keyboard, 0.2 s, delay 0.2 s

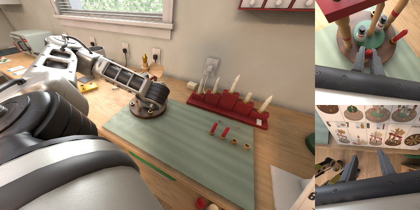R 467 231 -120, 12 87 49, 97 0 -24, 44. L -36 359 438, -17 71 69, 97 0 25, 13. Base. Head 49 41. Camera 1326, 0 65 76, 100 0 0

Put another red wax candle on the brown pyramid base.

L> f7 x13
